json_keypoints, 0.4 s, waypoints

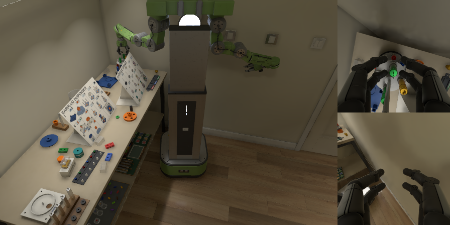R 264 -546 160, 67 51 -54, 60 -80 0, 40, tips 18 -28 147, 18 28 146, -18 28 146, -18 -28 147. L 508 564 184, 21 0 -98, -1 -100 0, 27, tips 18 22 147, 18 -21 146, -18 -22 146, -18 21 147. Base. Camera -1520 101 1150, 77 2 -64, 1 -100 -1
{"right": {"points": [183.2, -607.6, 224.4, 245.7, -522.5, 159.9, 282.1, -570.5, 159.9], "thumb": [18.4, -28.1, 146.6], "index": [18.4, 28.1, 146.5], "middle": [-18.4, 28.1, 146.2], "ring": [-18.4, -28.0, 146.6]}, "left": {"points": [482.7, 564.0, 301.1, 507.5, 540.0, 183.7, 507.8, 587.5, 183.7], "thumb": [18.4, 22.0, 146.6], "index": [18.4, -21.5, 146.4], "middle": [-18.4, -21.7, 146.5], "ring": [-18.4, 21.4, 146.6]}, "base": [0.0, 0.0, 0.000]}

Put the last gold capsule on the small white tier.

{"right": {"points": [183.2, -607.6, 224.4, 245.6, -522.5, 159.8, 282.1, -570.6, 159.9], "thumb": [18.4, -27.5, 146.9], "index": [18.4, 28.6, 146.4], "middle": [-18.4, 28.4, 146.2], "ring": [-18.4, -28.0, 146.0]}, "left": {"points": [475.9, 576.6, 360.5, 500.5, 553.0, 243.0, 499.0, 600.4, 242.8], "thumb": [18.4, 21.7, 146.5], "index": [18.4, -21.6, 146.3], "middle": [-18.4, -22.0, 146.6], "ring": [-18.4, 21.8, 146.8]}, "base": [-0.1, 0.0, 0.000]}
